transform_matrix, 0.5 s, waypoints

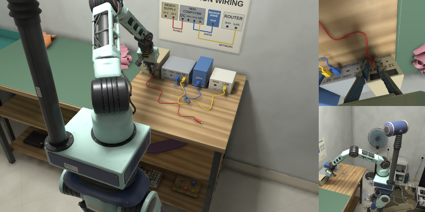R 698 130 58, 42 -1 -91, 0 100 0, 21. Base. Camera -594 -387 917, 74 27 -62, 36 -93 2
matrix: -0.905 0.002 0.425 0.698 0.000 1.000 -0.005 0.130 -0.425 -0.005 -0.905 0.058; gripper: 0.021
base: 0.000 0.000 0.000

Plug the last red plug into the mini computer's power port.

matrix: -0.903 0.075 0.423 0.679 0.066 0.997 -0.036 0.126 -0.425 -0.005 -0.905 0.087
